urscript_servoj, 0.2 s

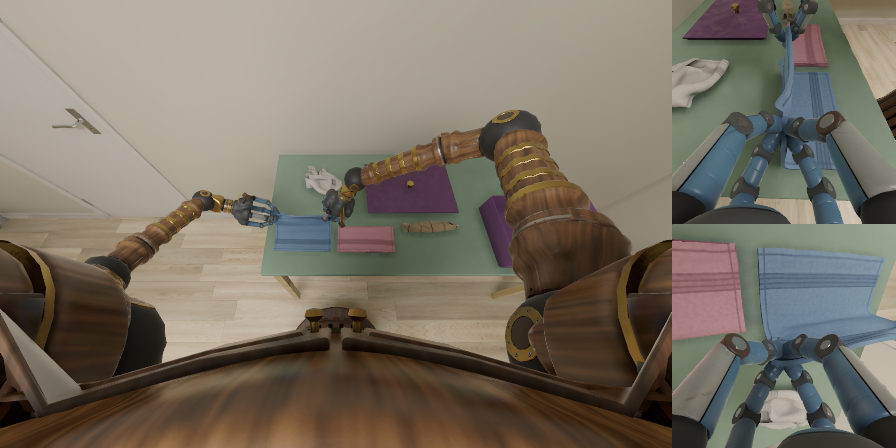R joints 23 80 -129 95 77 -33 33, 598 29 914, 2 34 -94, 70 67 26, 5, tips 0 -13 176, 11 -3 174, -2 11 175, -13 2 175. L joints 72 53 -108 70 125 -66 26, 598 273 912, 3 -87 -49, -71 -36 61, 3, tips 0 11 176, 13 0 177, 5 -11 176, -11 2 176. Torso joints 561. Base. Head 0 62. Camera 102 3 1786, 46 0 -89, 0 -100 0
servoj([0.4005, 1.4040, -2.2452, 1.6570, 1.3465, -0.5827, 0.5751]) # right
rq_move(249) # right
set_thumb([0.000, -0.013, 0.176]) # right
set_index([0.011, -0.003, 0.174]) # right
set_middle([-0.002, 0.011, 0.175]) # right
set_ring([-0.013, 0.002, 0.175]) # right
servoj([1.2493, 0.9207, -1.8910, 1.2165, 2.1887, -1.1511, 0.4539]) # left
rq_move(252) # left
set_thumb([0.000, 0.011, 0.176]) # left
set_index([0.013, 0.000, 0.177]) # left
set_middle([0.005, -0.011, 0.176]) # left
set_ring([-0.011, 0.002, 0.176]) # left
set_torso([0.561])
set_base([0.000, 0.000, 0.0000])
set_head([-0.0004, 1.0833])

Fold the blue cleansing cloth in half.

servoj([0.4182, 1.3891, -2.2472, 1.7183, 1.1635, -0.5996, 0.7405]) # right
rq_move(255) # right
set_thumb([0.000, -0.001, 0.167]) # right
set_index([-0.008, 0.000, 0.161]) # right
set_middle([0.000, -0.010, 0.161]) # right
set_ring([0.010, 0.000, 0.161]) # right
servoj([1.3365, 0.9286, -1.9409, 1.3275, 2.1335, -1.0623, 0.5021]) # left
rq_move(255) # left
set_thumb([0.000, -0.001, 0.167]) # left
set_index([-0.011, 0.000, 0.161]) # left
set_middle([0.000, 0.011, 0.161]) # left
set_ring([0.011, 0.000, 0.161]) # left
set_base([0.000, 0.000, 0.0001])
set_head([0.0016, 1.0833])
